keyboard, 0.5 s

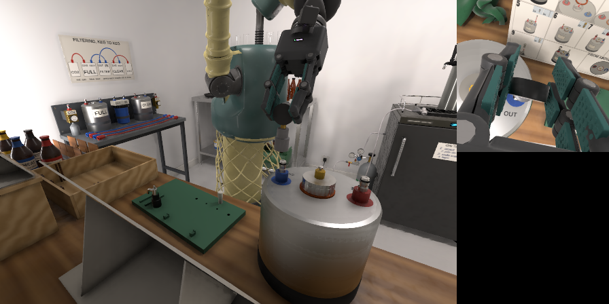R 98 67 374, -33 81 -49, -82 0 57, 38. Camera 1219, 0 38 93, 100 1 0

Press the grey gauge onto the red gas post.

> d101 r18 s48 q3 x9
